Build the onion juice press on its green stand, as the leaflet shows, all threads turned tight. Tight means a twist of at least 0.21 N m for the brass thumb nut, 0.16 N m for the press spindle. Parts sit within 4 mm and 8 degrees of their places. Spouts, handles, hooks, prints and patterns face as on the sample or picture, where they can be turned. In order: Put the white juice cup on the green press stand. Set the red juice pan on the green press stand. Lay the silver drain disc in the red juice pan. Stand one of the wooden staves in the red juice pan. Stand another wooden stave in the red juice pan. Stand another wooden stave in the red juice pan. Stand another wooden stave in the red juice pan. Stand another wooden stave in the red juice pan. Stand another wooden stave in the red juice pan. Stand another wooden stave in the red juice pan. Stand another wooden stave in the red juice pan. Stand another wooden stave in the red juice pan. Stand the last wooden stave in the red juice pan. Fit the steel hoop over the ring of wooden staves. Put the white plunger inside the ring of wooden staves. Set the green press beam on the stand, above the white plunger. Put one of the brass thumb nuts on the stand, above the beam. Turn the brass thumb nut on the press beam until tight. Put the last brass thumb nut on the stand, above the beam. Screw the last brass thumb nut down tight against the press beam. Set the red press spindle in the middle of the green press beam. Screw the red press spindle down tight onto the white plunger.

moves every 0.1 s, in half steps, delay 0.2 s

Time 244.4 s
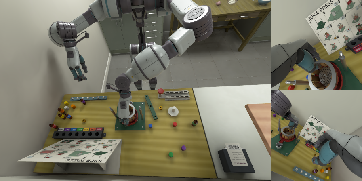C556 R398633379500600497499497400041t521527653i534589654m509588655e325628482 L459682325500600500502500600009t522459654i534430655m509429655e559583394

Lt500493498i499504499m499501499
Lt501489497i499506498m499503498
hold
Lt501490497i498507498m500505498
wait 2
L500500500
L499502498
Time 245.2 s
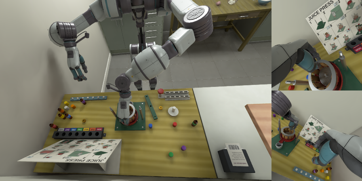C556 R398633379500600497499497400041t521527653i534589654m509588655e325628482 L459682325500600500502500600007t522457653i533430655m509430654e559583394

L497502497
L497500497t501492498i499505498m500503498
Lt500497499i500501499m500501499
Lt501500500i500499500m500499500
Lt500501500
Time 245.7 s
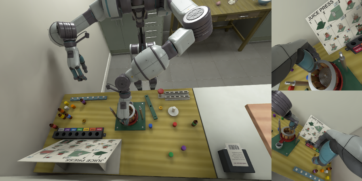C556 R398633379500600497499497400041t521527653i534589654m509588655e325628482 L458682324500600500502500600007t521458653i533430655m509430654e558583394

Li500499500m500499500
Lt500501500i500499500m500499500
Lt500503500i500496500m500497500
Lt500507500i500492500m500493500
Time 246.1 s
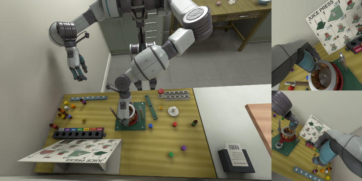C556 R398633379500600497499497400041t521527653i534589654m509588655e325628482 L458682324500600500502500600011t521459653i534428655m509428654e558583394

Lt500505500
Lt500502500
Lt500499500
hold
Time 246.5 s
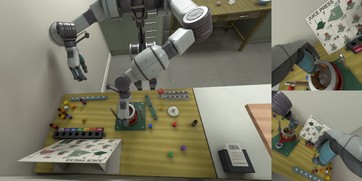C556 R398633379500600497499497400041t521527653i534589654m509588655e325628482 L458682324500600500502500600023t521465653i534421655m509422654e558583394

Lt500499500
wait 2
L500482500t500503500i500497499m500496500
L502460499t500506500i500494499m500494500
L519440493t500505500i500495500e522462509
L542440486e536458511
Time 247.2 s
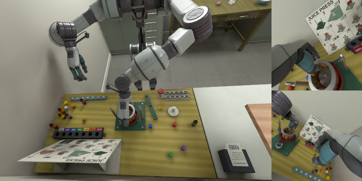C556 R398633379500600497499497400041t521527653i534589654m509588655e324628482 L458680324500600500502500600026t521465653i534419654m509419654e559581395

L573468472e557478513
L596508464e567504514
L608530462e571518515
L608530462e569516519
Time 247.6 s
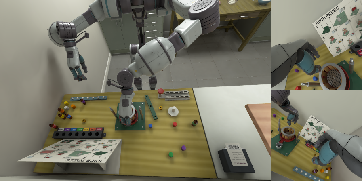C556 R398633380500600497499497400041t521527653i534589654m509588655e324628482 L472672319500600500502500600033t521469653i534415655m509415654e570577397

L608532476e571516521
L609534493e576514525
L606534515e582512531
L603534533e586510539
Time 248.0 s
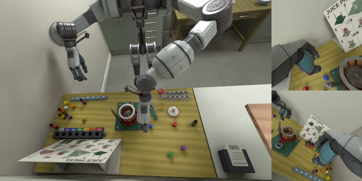C556 R398633379500600497499497400041t521527653i534589654m509588655e324628482 L495679314500600500502500600033t521469653i534415655m509415654e585580402

L600534549e587510545
L595532560e587508550
L585532572e584510553
L579530576e582510554
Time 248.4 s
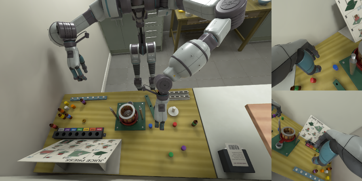C556 R398633379500600497499497400041t521527653i534589654m509588655e324628482 L514685322500600499502501600033t521469653i534415655m509415654e604582411

L572528574e573510556
L562526571e565510553
L550518561
L541518552
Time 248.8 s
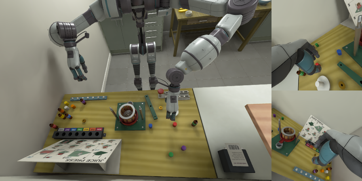C556 R398633379500600497499497400041t521527653i534589654m509588655e324628482 L531691338500600499502501600033t521469653i534415655m509415654e620585423

L528512538
L520508525
L509504511
L503502503
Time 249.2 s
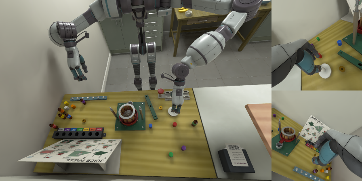C556 R398633379500600497499497400041t521527653i534589654m509588655e324628482 L539694348499600499502501600034t521469653i534415655m509415654e628587430

hold
hold
L501514502501502498500
L503530503e495508494
